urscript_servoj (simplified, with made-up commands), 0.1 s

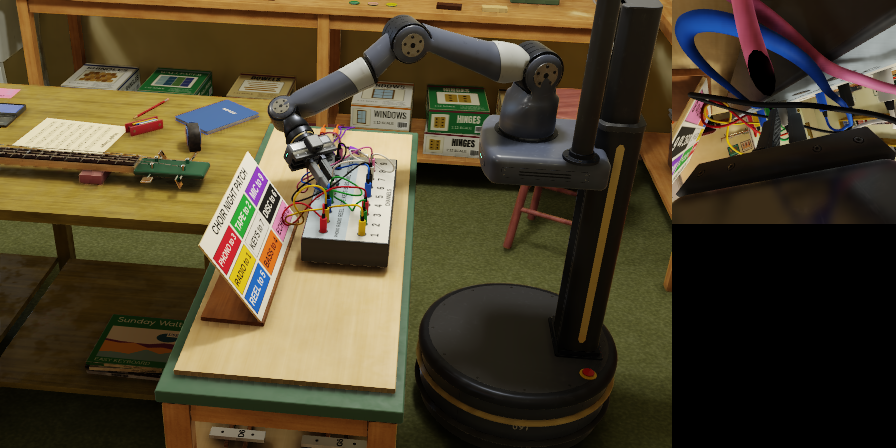R joints -22 79 35 59 94 -119, 535 395 98, -57 69 -44, -77 -64 1, 13. Torso joints 529. Base. Camera 362 2149 998, 8 -87 -49, -99 -10 2
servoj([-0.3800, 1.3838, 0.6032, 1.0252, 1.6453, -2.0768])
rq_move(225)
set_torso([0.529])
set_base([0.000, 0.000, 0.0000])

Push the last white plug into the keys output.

servoj([-0.3837, 1.3840, 0.5993, 1.0192, 1.6423, -2.0682])
rq_move(199)
set_base([0.000, 0.000, 0.0002])
